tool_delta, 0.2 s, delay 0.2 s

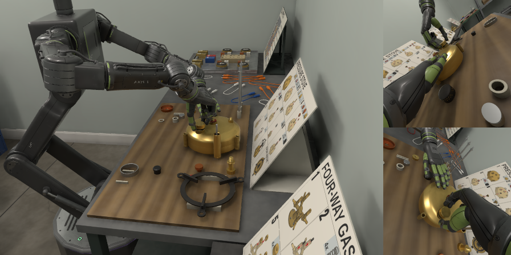R -1 492 965, 0 100 0, 65 0 76, 40, tips 15 19 125, 23 74 126, 7 74 125, -10 40 66, -21 39 59. L 10 573 1141, 9 91 -40, -17 41 90, 30, tips 55 -104 74, 27 -144 97, 4 -154 101, -17 -145 97, -40 -123 85. Base. Camera 601, -3 46 89, 100 5 0

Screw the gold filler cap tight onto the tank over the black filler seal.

R500502501499500468500t500499500i500500500m500500500r500500500l500500500 L501511514491502500485t500500500i500503503m500528522r499500501l500500500 B500500500
